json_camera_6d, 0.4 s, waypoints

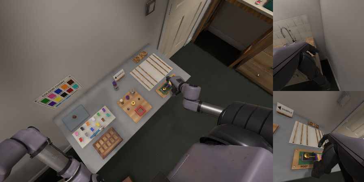R 235 -33 848, -6 29 96, -27 -92 26, 30, tips 15 15 108, 24 77 110, 5 43 74, -11 40 66, -27 38 59. L -526 281 483, -38 16 91, 61 -70 37, 96, tips 15 12 123, 26 -105 124, 5 -106 125, -16 -106 122, -40 -102 103. Base. Camera 887, 0 -36 -93
{"right": {"position": [0.235, -0.033, 0.848], "rotation": [-0.960, 0.247, -0.134, -0.275, -0.925, 0.264], "gripper": 0.030, "thumb": [0.015, 0.015, 0.108], "index": [0.024, 0.077, 0.110], "middle": [0.005, 0.043, 0.074], "ring": [-0.011, 0.040, 0.066], "little": [-0.027, 0.038, 0.059]}, "left": {"position": [-0.526, 0.281, 0.483], "rotation": [-0.695, -0.699, -0.166, 0.612, -0.697, 0.375], "gripper": 0.096, "thumb": [0.015, 0.012, 0.123], "index": [0.026, -0.105, 0.124], "middle": [0.005, -0.106, 0.125], "ring": [-0.016, -0.106, 0.122], "little": [-0.040, -0.102, 0.103]}, "base": [0.000, 0.000, 0.000]}

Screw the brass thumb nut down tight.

{"right": {"position": [0.262, -0.026, 0.813], "rotation": [-0.977, -0.214, 0.012, 0.212, -0.958, 0.191], "gripper": 0.030, "thumb": [0.016, 0.015, 0.108], "index": [0.024, 0.078, 0.110], "middle": [0.005, 0.043, 0.074], "ring": [-0.011, 0.040, 0.066], "little": [-0.027, 0.038, 0.059]}, "left": {"position": [-0.526, 0.282, 0.483], "rotation": [-0.695, -0.700, -0.167, 0.611, -0.697, 0.376], "gripper": 0.096, "thumb": [0.015, 0.012, 0.123], "index": [0.026, -0.105, 0.124], "middle": [0.005, -0.106, 0.125], "ring": [-0.016, -0.106, 0.122], "little": [-0.040, -0.102, 0.103]}, "base": [0.000, 0.000, 0.000]}
